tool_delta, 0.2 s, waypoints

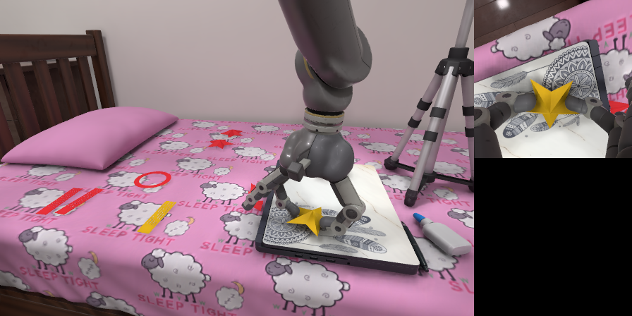R 121 308 433, -5 100 3, -80 -6 60, 39, tips 0 -36 158, 30 111 168, 0 27 160, -30 111 168. Camera 930, -1 39 92, 100 2 0

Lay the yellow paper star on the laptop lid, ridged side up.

R500500510501500500497t500501500i500501499m500499499r500501499
